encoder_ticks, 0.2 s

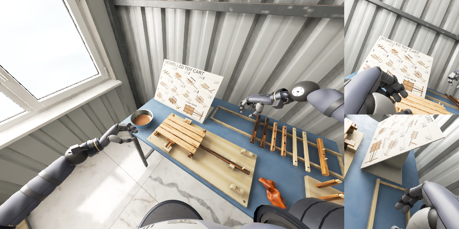R joints 115 87 -120 99 101 -48 -19, 503 -448 148, 2 0 -100, 90 44 2, 28, tips 15 25 124, 24 68 125, 6 69 125, -10 40 66, -21 39 60. L joints 2 54 -23 113 141 -29 -32, 441 130 134, -7 -95 -32, -90 19 -38, 20, tips 15 -29 124, 21 -64 126, 4 -64 125, -12 -65 122, -28 -67 110. Torso joints 667. Base. Camera 130 -9 579, 68 -8 -73, -11 -99 0
3351,3036,681,3180,3201,1507,1832,28,15,25,124,24,68,125,6,69,125,-10,40,66,-21,39,60,2070,2665,1785,3330,3649,1719,1685,20,15,-29,124,21,-64,126,4,-64,125,-12,-65,122,-28,-67,110,667,0,0,2048

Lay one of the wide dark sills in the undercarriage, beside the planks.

3297,3014,685,3033,3392,1475,1534,28,15,25,124,24,67,126,6,69,125,-10,40,67,-21,39,60,2070,2665,1785,3330,3649,1719,1685,20,15,-29,125,21,-64,126,4,-64,126,-12,-65,122,-28,-67,110,667,0,0,2048
